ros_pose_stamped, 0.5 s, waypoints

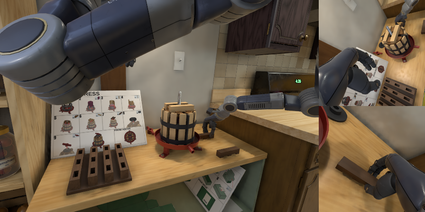R 524 -174 25, 0 0 -100, 100 -2 0, 21, tips 15 28 124, 23 64 125, 6 63 125, -10 41 63, -21 39 57. L 388 329 402, 0 0 -100, -71 71 0, 33, tips 15 -23 125, 23 -70 125, 6 -71 126, -10 -40 66, -22 -40 59. Base. Camera -131 421 383, 90 -38 -23, -38 -92 4
right_pose: {position: {x: 0.5237, y: -0.1737, z: 0.0245}, orientation: {x: -0.713, y: -0.701, z: 0.002, w: 0.001}}
right_gripper: {position: 0.0208}
right_thumb: {thumb_x: 0.0152, thumb_y: 0.0279, thumb_z: 0.1241}
right_index: {index_x: 0.0235, index_y: 0.0638, index_z: 0.1255}
right_middle: {middle_x: 0.0058, middle_y: 0.0635, middle_z: 0.1250}
right_ring: {ring_x: -0.0098, ring_y: 0.0406, ring_z: 0.0635}
right_little: {little_x: -0.0209, little_y: 0.0390, little_z: 0.0569}
left_pose: {position: {x: 0.3878, y: 0.3292, z: 0.4024}, orientation: {x: -0.384, y: 0.923, z: 0.000, w: 0.002}}
left_gripper: {position: 0.0327}
left_thumb: {thumb_x: 0.0152, thumb_y: -0.0231, thumb_z: 0.1247}
left_index: {index_x: 0.0233, index_y: -0.0703, index_z: 0.1253}
left_middle: {middle_x: 0.0061, middle_y: -0.0712, middle_z: 0.1258}
left_ring: {ring_x: -0.0102, ring_y: -0.0404, ring_z: 0.0660}
left_little: {little_x: -0.0218, little_y: -0.0395, little_z: 0.0590}
base: {forward: 0.0000, left: 0.0000, turn_left: 0.000}

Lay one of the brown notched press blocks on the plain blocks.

right_pose: {position: {x: 0.5232, y: -0.1618, z: 0.0849}, orientation: {x: -0.655, y: -0.755, z: 0.001, w: -0.001}}
right_gripper: {position: 0.0059}
right_thumb: {thumb_x: 0.0170, thumb_y: 0.0492, thumb_z: 0.1176}
right_index: {index_x: 0.0219, index_y: 0.0531, index_z: 0.1225}
right_middle: {middle_x: 0.0054, middle_y: 0.0542, middle_z: 0.1215}
right_ring: {ring_x: -0.0097, ring_y: 0.0405, ring_z: 0.0584}
right_little: {little_x: -0.0207, little_y: 0.0393, little_z: 0.0536}
left_pose: {position: {x: 0.3877, y: 0.3290, z: 0.4025}, orientation: {x: -0.384, y: 0.923, z: 0.000, w: 0.002}}
left_gripper: {position: 0.0332}
left_thumb: {thumb_x: 0.0153, thumb_y: -0.0232, thumb_z: 0.1247}
left_index: {index_x: 0.0233, index_y: -0.0702, index_z: 0.1252}
left_ring: {ring_x: -0.0102, ring_y: -0.0404, ring_z: 0.0655}
left_little: {little_x: -0.0215, little_y: -0.0395, little_z: 0.0584}
base: {forward: -0.0005, left: -0.0008, turn_left: 0.000}
